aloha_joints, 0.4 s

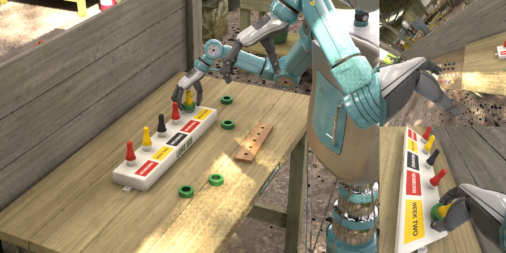R joints 5 35 29 97 49 -78 -26, 425 -510 74, -1 -1 -100, 99 12 -1, 52, tips 15 13 124, 24 80 126, 6 80 125. L joints 115 45 -54 100 81 -114 49, 458 250 530, 0 0 -100, -100 0 0, 96, tips 15 12 123, 21 -106 124, 4 -106 125. Torso joints 333. Base. Camera 885 1430 1087, -20 -85 -48, -97 24 -2
[2.006, 0.793, -0.939, 1.747, 1.408, -1.995, 0.851, 1.00, 0.015, 0.012, 0.123, 0.021, -0.106, 0.124, 0.004, -0.106, 0.125, 0.086, 0.617, 0.508, 1.687, 0.859, -1.358, -0.459, 0.55, 0.015, 0.013, 0.124, 0.024, 0.080, 0.126, 0.006, 0.080, 0.125, 0.333, 0.000, 0.000, 0.000]

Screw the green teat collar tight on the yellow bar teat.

[2.004, 0.795, -0.939, 1.750, 1.408, -1.994, 0.852, 1.00, 0.015, 0.012, 0.123, 0.021, -0.106, 0.124, 0.004, -0.106, 0.125, 0.339, 0.821, 0.285, 1.228, 1.309, -1.584, -1.295, 0.55, 0.015, 0.013, 0.124, 0.024, 0.080, 0.126, 0.006, 0.081, 0.125, 0.333, 0.000, 0.000, 0.000]
